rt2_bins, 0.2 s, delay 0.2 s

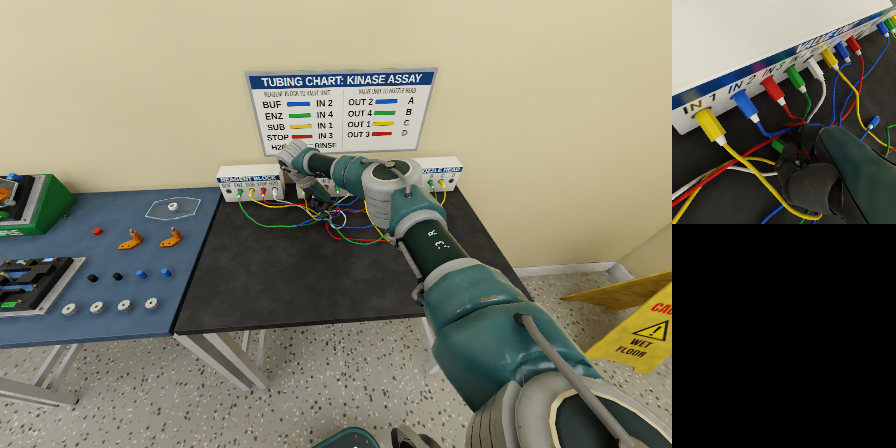R 704 -198 37, 0 34 -94, 1 -94 -34, 0, tips 32 78 95, 28 112 120, 5 40 64, -10 38 59, -22 38 54. Base. Head -24 46. Camera 128 -36 597, 63 -28 -72, -40 -91 0

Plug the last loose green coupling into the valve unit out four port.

0 130 132 128 128 128 128 255 128 128 128 128 128 128 128 128 128 128 128 128 128 128 128 128 128 128 128 128
